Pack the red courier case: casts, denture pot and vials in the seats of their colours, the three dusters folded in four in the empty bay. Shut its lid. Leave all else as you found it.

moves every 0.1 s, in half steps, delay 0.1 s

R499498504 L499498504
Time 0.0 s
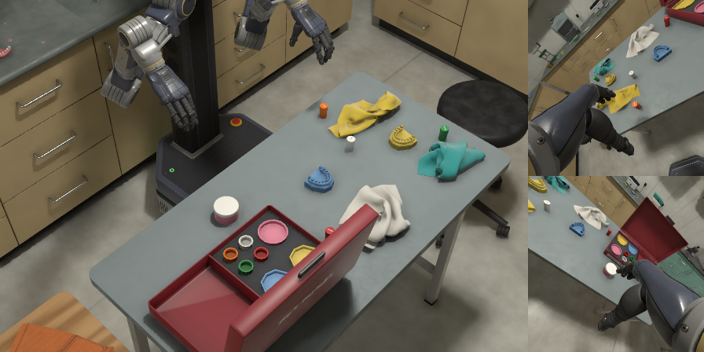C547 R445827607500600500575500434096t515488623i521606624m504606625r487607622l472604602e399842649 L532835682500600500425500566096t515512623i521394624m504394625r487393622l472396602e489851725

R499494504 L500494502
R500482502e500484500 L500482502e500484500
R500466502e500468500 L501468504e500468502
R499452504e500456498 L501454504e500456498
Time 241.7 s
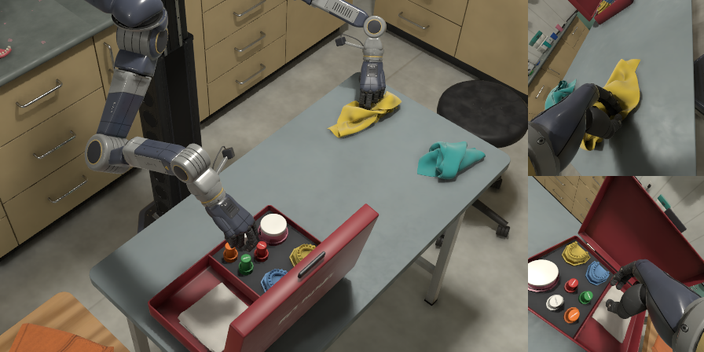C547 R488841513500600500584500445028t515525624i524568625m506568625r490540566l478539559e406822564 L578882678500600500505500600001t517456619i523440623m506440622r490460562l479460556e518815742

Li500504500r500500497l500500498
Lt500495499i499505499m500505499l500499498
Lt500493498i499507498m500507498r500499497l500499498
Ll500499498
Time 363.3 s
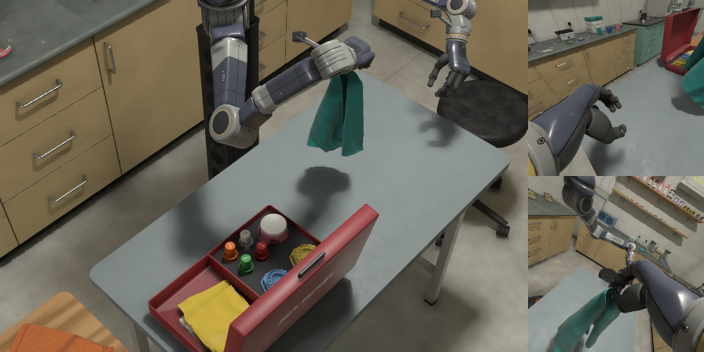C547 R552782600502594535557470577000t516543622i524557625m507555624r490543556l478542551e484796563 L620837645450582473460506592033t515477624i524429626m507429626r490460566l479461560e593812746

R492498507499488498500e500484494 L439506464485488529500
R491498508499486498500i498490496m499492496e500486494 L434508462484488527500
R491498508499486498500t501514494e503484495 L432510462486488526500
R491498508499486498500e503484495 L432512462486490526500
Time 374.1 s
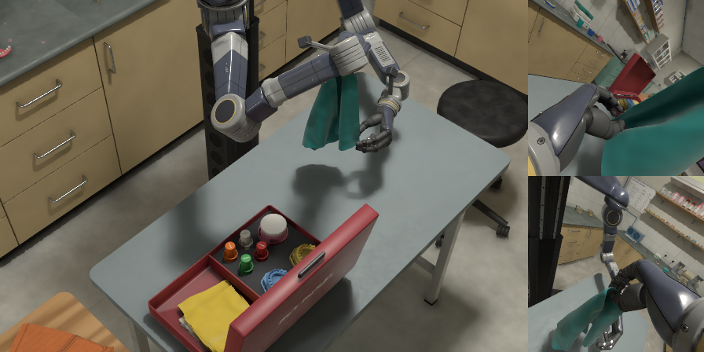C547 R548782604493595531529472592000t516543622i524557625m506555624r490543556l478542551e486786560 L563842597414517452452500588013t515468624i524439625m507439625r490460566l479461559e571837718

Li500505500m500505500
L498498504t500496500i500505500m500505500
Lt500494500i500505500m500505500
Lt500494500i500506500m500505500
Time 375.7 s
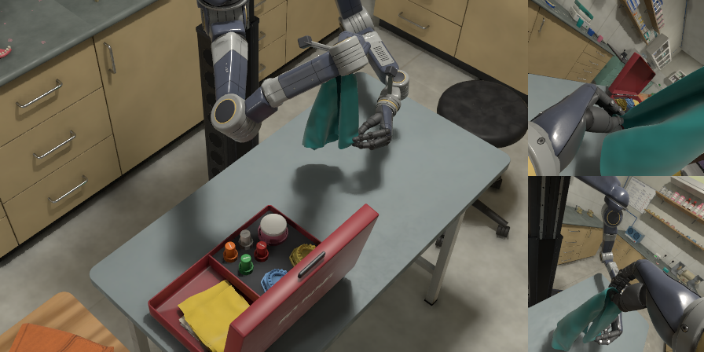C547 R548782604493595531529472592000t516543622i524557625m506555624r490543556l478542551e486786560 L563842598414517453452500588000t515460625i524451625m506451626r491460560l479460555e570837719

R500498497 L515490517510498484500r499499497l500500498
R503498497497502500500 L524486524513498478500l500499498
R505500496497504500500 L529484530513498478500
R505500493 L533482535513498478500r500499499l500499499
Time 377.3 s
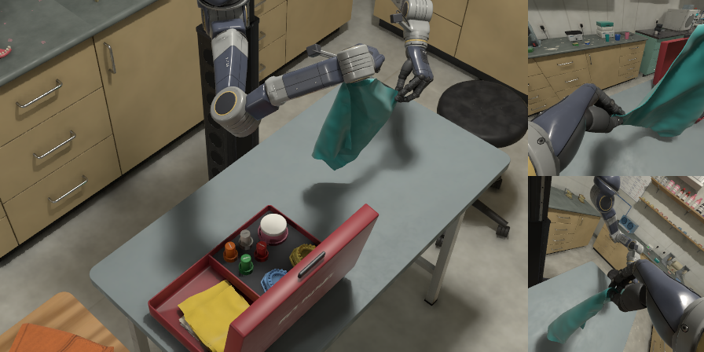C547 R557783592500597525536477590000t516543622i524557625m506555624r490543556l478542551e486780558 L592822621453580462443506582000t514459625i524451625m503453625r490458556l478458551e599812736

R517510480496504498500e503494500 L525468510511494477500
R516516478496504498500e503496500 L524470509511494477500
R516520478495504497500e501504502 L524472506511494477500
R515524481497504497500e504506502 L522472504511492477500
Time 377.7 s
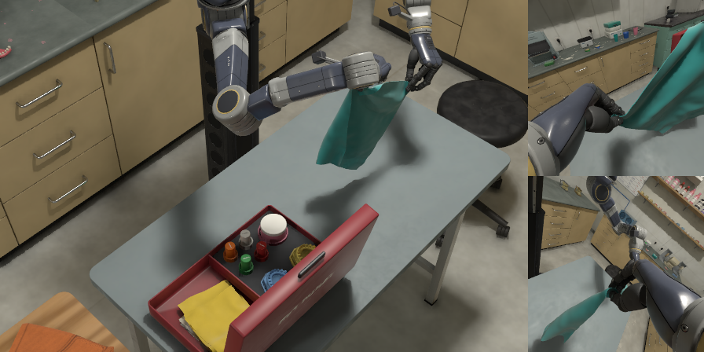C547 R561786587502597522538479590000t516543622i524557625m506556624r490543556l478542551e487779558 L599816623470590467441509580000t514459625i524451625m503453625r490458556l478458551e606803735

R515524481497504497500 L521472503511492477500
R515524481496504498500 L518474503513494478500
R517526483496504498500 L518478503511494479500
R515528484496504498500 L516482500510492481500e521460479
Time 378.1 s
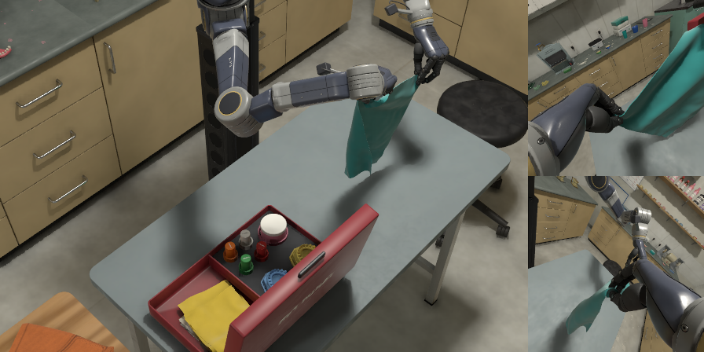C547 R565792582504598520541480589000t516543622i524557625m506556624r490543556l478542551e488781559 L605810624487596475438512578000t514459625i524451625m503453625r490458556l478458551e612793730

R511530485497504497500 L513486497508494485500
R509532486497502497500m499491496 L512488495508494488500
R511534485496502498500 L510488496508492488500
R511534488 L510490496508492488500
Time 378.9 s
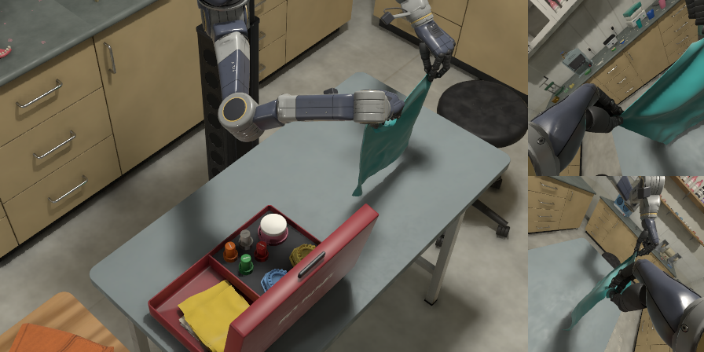C547 R571806576507598516543482589000t516543622i524557625m506556625r490543556l478542551e489786560 L611806622509599486434517573000t514459625i525451625m503453625r490458556l478458551e618781720

hold
R497498500
hold
hold
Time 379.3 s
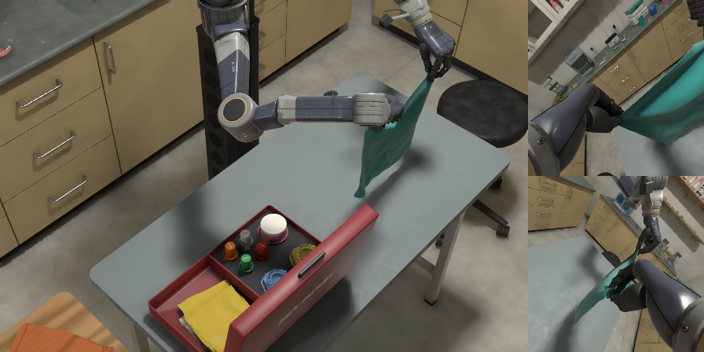C547 R571808576508599515543483588000t516543622i524557625m506556625r490543556l478542551e489786560 L611805622511599487433517572000t514459625i525451625m503453625r490458556l478458551e618779718

hold
hold
hold
hold
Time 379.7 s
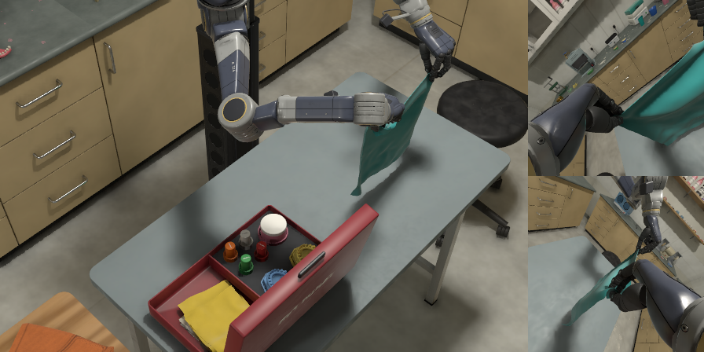C547 R571808576508599515543483588000t516543622i524557625m506556625r490543556l478542551e489786560 L611805622511599487433517572000t514459625i525451625m503453625r490458556l478458551e618779718

hold
hold
hold
hold
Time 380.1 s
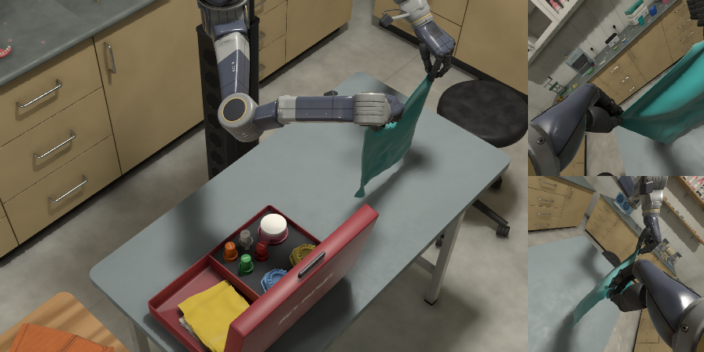C547 R571808576508599515543483588000t516543622i524557625m506556625r490543556l478542551e489786560 L611805622511599487433517572000t514459625i525451625m503453625r490458556l478458551e618779718

hold
hold
hold
hold
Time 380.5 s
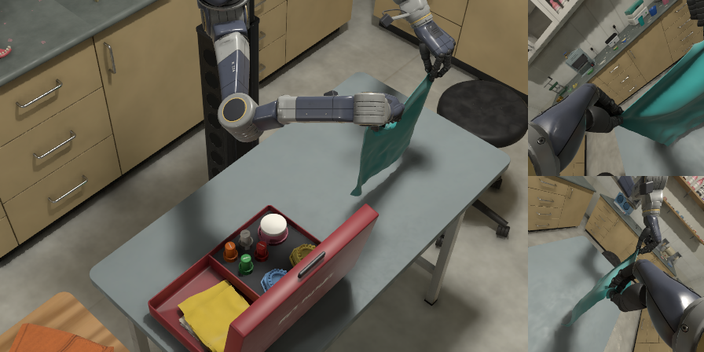C547 R571808576508599515543483588000t516543622i524557625m506556625r490543556l478542551e489786560 L611805622511599487433517572000t514459625i525451625m503453625r490458556l478458551e618779718

hold
hold
hold
hold
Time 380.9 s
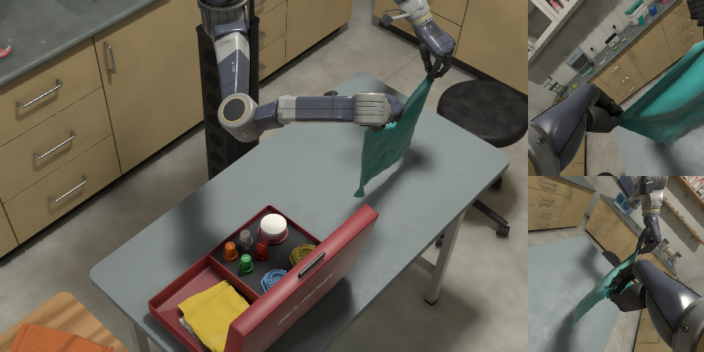C547 R571808576508599515543483588000t516543622i524557625m506556625r490543556l478542551e489786560 L611805622511599487433517572000t514459625i525451625m503453625r490458556l478458551e618779718

hold
hold
hold
R505514496496500501500 L506512498
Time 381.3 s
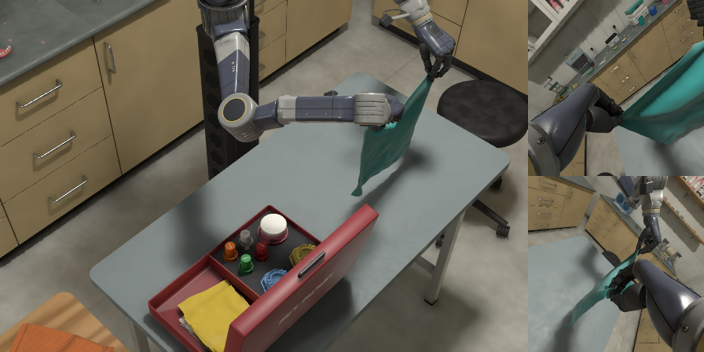C547 R571808576508599515543483588000t516543622i524557625m506556625r490543556l478542551e489786560 L611805622511599487433517572000t514459625i525451625m503453625r490458556l478458551e618779718

R511532491493500504500 L513524494
R512542489490500506500 L515532492
R509546489488500505500 L513536494e496516501
R497540500 L500532503e497512505
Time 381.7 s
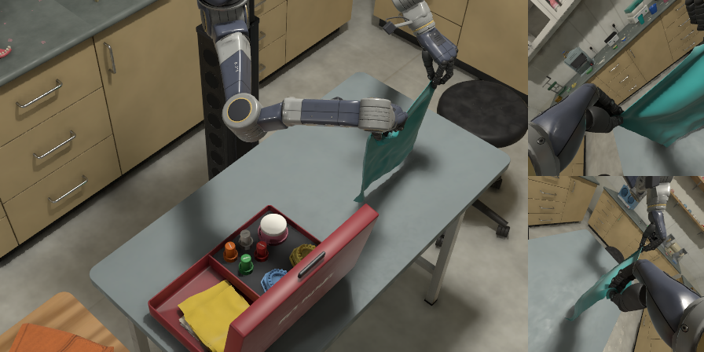C547 R573815573505599510543489590000t516543622i524557625m506557625r490543556l478542551e491787561 L613811620511599488433517572000t515459625i525451625m503453625r490458556l478458551e618782718

R484530512 L486526515
R472524519 L477524523501500502500
R467524523e470520502 L473524527
R470526524e470518502 L473524527503500500500
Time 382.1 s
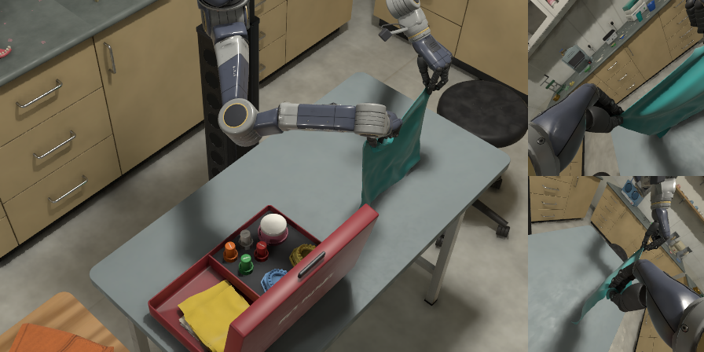C547 R570822576505600508543491590000t516543622i523557625m506557625r490543556l478542551e489792562 L611817622511599488433516572000t515459625i525451625m503453625r490458556l478458551e617785720

R472526522 L474526525503500500500
R472526522 L474528525503500503500
R470528524 L473528527
R467530523 L473530527503500503500
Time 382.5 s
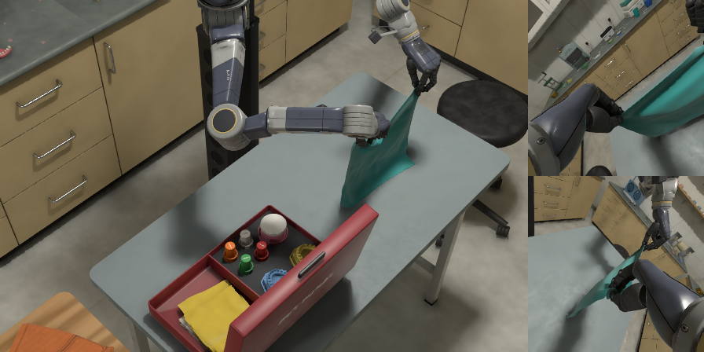C547 R565828581505600508543491590000t516543622i523557625m506557625r490543556l478542551e482797563 L605823627509599489433514572000t515459625i525451625m503453625r490458556l478458551e616788722

R467530523 L471532528e492512515
R467534526 L470536529504500502500
R467536526 L470538529505500503500
R466538525 L470538529504500505500
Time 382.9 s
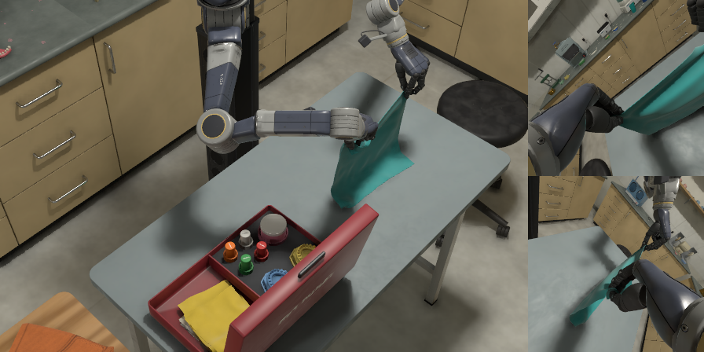C547 R558836587505600508543491590000t516543622i523557625m506557625r490543556l478542551e475803566 L599830633508599492432512573000t515459625i525451625m503453625r490458556l478458551e614792726

R466536525e466522516 L468538531503500503500
R467536526 L468540531503500503500
R466536528 L468540531505500503500
R466538528 L468540531505500503500
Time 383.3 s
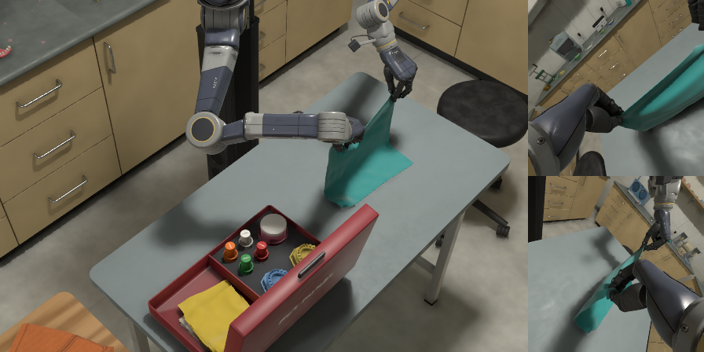C547 R552844593505600508543491590000t516543622i523557625m506557625r490543556l478542551e468809570 L592839639505600494432508573000t515459625i525451625m503453625r490458556l478458551e611797730

R464538529 L468542531504500505500e488514516
R464540529 L465544530504500505500e489512515
R463542527 L464544532e486514515
R463540527498502501500 L465542530503500503500
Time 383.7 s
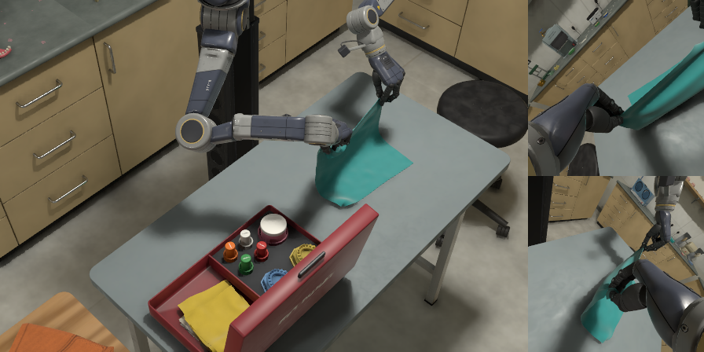C547 R545853599505600508543491590000t516543622i523557625m506557625r490543556l478542551e460815576 L585849645503600497432504573000t515459625i525451625m503453625r490458556l478458551e608801733

R466536528 L470540529504500505500
R473530521 L474534525505500503500
R479522516e482506513 L480526520505500503500
R488512508 L489514512
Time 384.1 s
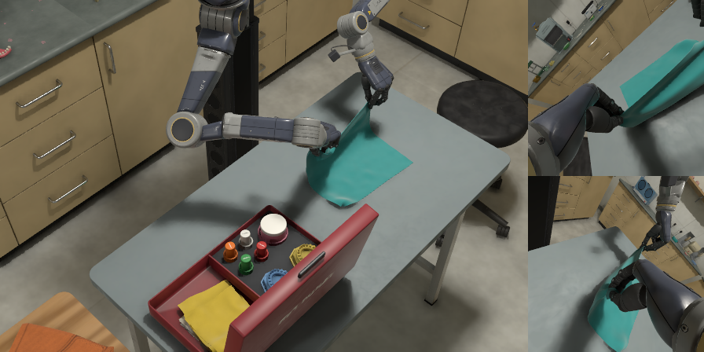C547 R538860604504600508544491589000t516543622i523557625m506557625r490543556l478542551e453820583 L579856650501600499432501573000t515459625i525451625m503453625r490458556l478458551e605804735

hold
hold
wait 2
R494498500
R490496504 L494496505505502506500
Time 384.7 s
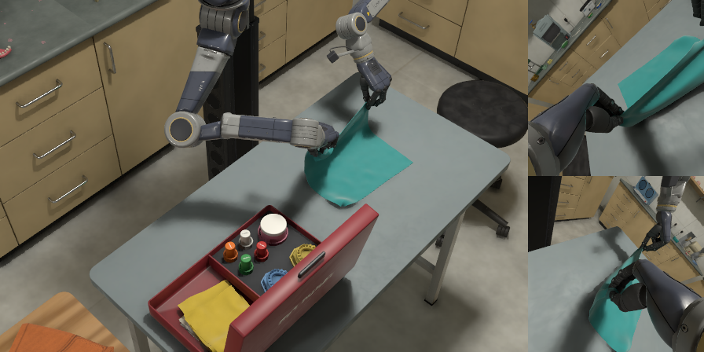C547 R538861605504600508544491590000t516543622i523557625m506557625r490543556l478542551e452820584 L578858651500600500432500573000t515459625i525451625m503453625r490458556l478458551e605804736

R484492509 L489492509513504512500
R481490514 L485488516518504514500
R478488517 L482484519516504515500
R475486520 L480484520516502515500
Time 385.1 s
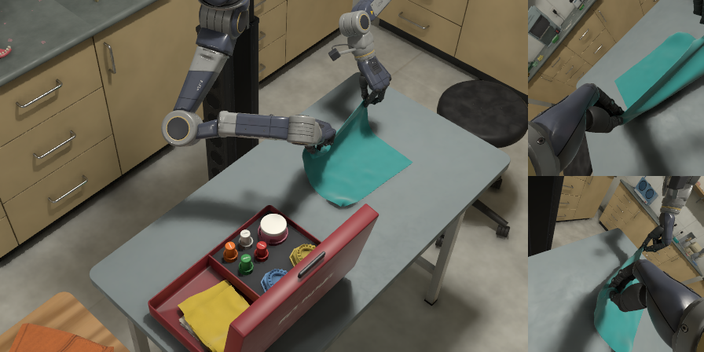C547 R535860607504600508544491589000t516543622i523557625m506557625r490543556l478542551e450820585 L576856653493599508433489574000t515459625i525451625m503453625r490458556l478458551e606803734

R475486520 L477486520518504514500
R475488520 L477488520516504512500
R473490518 L480490520515504514500e506492489
R475490520 L480490520515504514500
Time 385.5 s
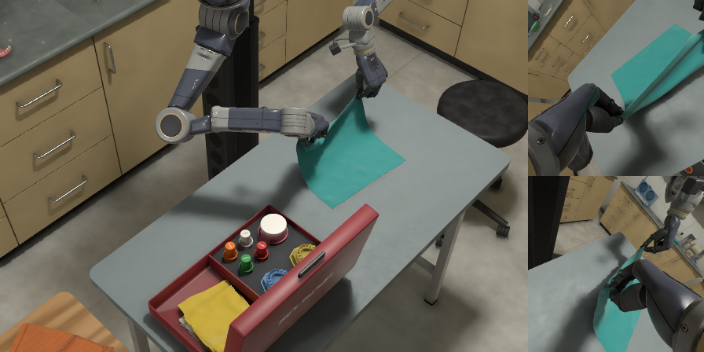C547 R531857611505600508544491590000t516543622i523557625m506557625r490543556l478542551e445820588 L571853657483597520437474573000t515459625i525451625m503453625r490458556l478458551e607803732

R476490518 L482490519515504511500
R479492516 L482492516515504511500
R481494512 L486496512513504512500
L492498509509502508500
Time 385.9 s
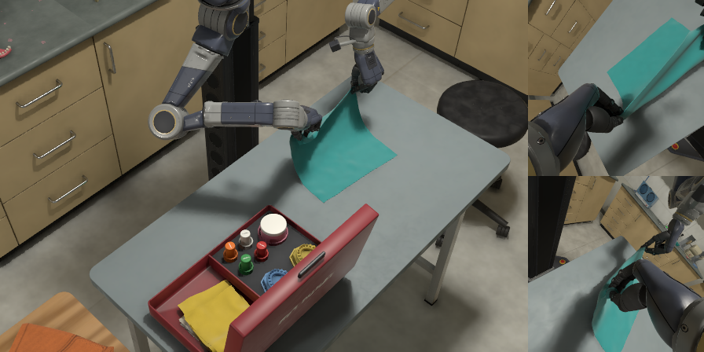C547 R526856616505600508544491590000t516543622i523557625m506557625r490543556l478542551e441820591 L567851661476592530441461571000t515459625i525451625m503453625r490458556l478458551e608802729

L497498505
hold
hold
hold
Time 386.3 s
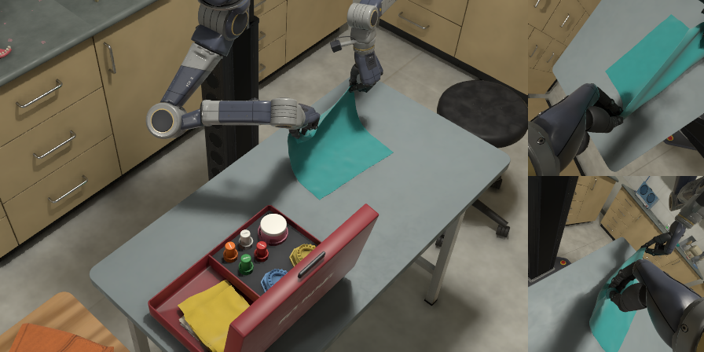C547 R525855616504600508544491590000t516543622i523557625m506557625r490543556l478542551e440820592 L566851662473590534443456570000t515459625i525451625m503453625r490458556l478458551e609802728

R490506504498500501500 L498506501497502500500
R482516510497500503500 L500514497496504498500
R478522514494500502500 L502522496496504495500
R476526516494498502500 L503526495496504495500
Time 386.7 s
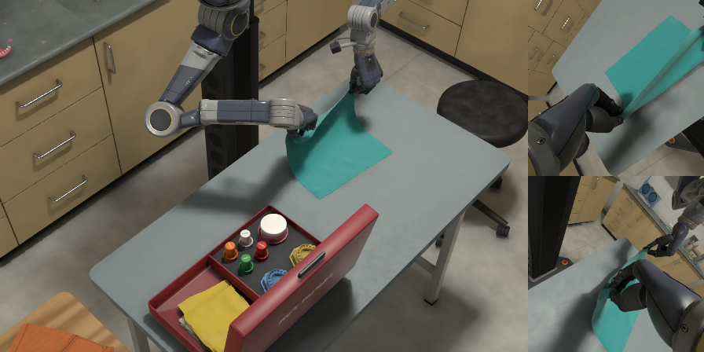C547 R523858618504600507543492590000t516543622i523557625m506557625r490543556l478542551e438820593 L567853661474591533444458571000t515459625i525451625m503453625r490458556l478458551e608802729

R477524513 L505524493495502497500
R481520509495500504500 L505520490495502497500
R495512497491496505500 L511516485495504497500
R510506484487494506500 L518510478493504495500
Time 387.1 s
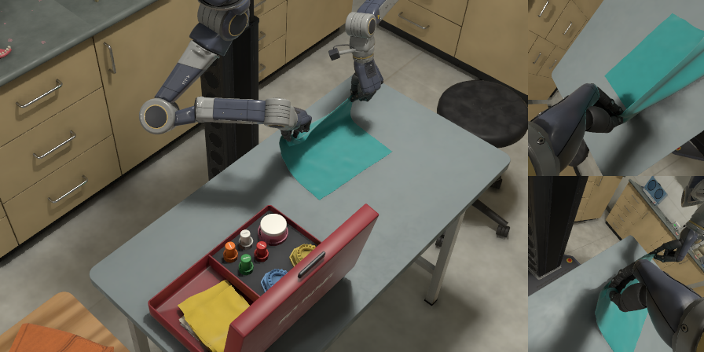C547 R520863620502600503542497591000t516543622i523557625m506557625r490543556l478542551e435819595 L568858659478593530444462574000t515459625i525451625m503453625r490458556l478458551e608804729

R520504474487494506500 L523506472493504495500
R525502468487492506500 L526506469493504495500
R529502464487492506500 L528506468493502495500e506494489
R529504464484494506500 L529508466493502495500
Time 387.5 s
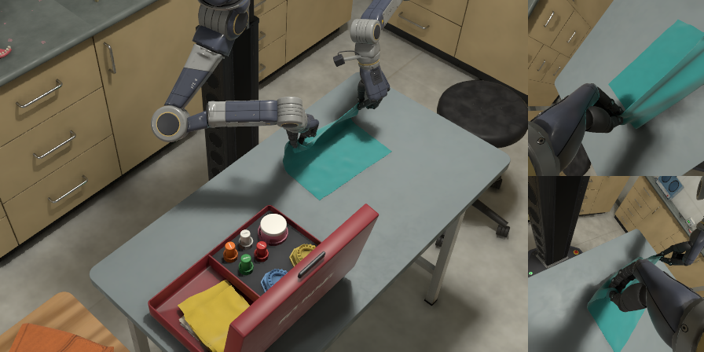C547 R525863614498600494536507593000t516543622i523557625m506557625r490543556l478542551e443820589 L573860652481595526445468577000t515459625i525451625m503453625r490458556l478458551e608804728

R531512462481492506500 L532520464493502495500
R531520462481490506500 L534534462495502497500
R531526462480490507500 L534540462496500498500
R529528464480490507500 L532540464496500498500
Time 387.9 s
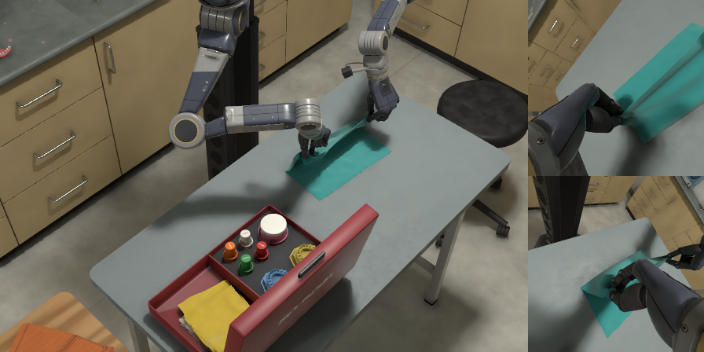C547 R532867606494598481529520594000t516543622i523557625m506556625r490543556l478542551e454819581 L581866643484596523445472579000t515459625i525451625m503453625r490458556l478458551e608804725

R526524466483492505500 L528534468
R523520469484494503500 L524526473e501502480
R519516473484494503500 L521520476e503500482
R517514474484494503500 L521518479499500498500e501502483
